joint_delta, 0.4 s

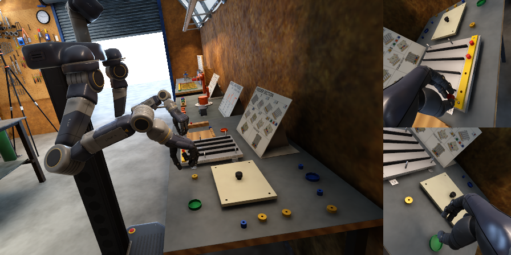R joints -76 -40 96 108 58 -74 -26, 401 -354 142, 1 0 -100, 94 34 1, 27, tips 15 25 124, 24 68 125, 6 68 125, -10 41 66, -21 39 59. L joints 33 -4 -34 114 23 -84 -43, 383 105 93, 0 1 -100, -68 73 1, 6, tips 15 -36 124, 24 -57 126, 6 -57 125, -10 -43 56, -22 -42 51. Torso joints 715. Base. Camera 436 -1049 519, 1 94 -33, 99 -6 -14

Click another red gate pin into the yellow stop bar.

R500500500500500500500501t500500500i500500500m500500500r500500500l500500500 L471485471493457546553494t500492498i499504499m500504498r499500500l501501501 B500500500
